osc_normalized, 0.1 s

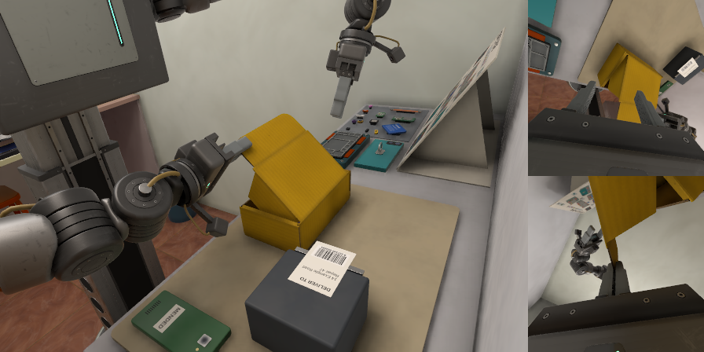R 422 57 184, 5 100 0, -65 4 -76, 2. L 508 271 184, -11 -43 -90, 32 -87 38, 70. Base. Camera 759 -339 404, -53 70 -48, 83 55 -11

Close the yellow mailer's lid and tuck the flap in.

[-0.019, 0.000, -0.021, 0.001, -0.043, -0.001, 0.98, 0.061, -0.023, 0.001, -0.053, 0.091, 0.120, -0.79, 0.000, 0.000, 0.000]
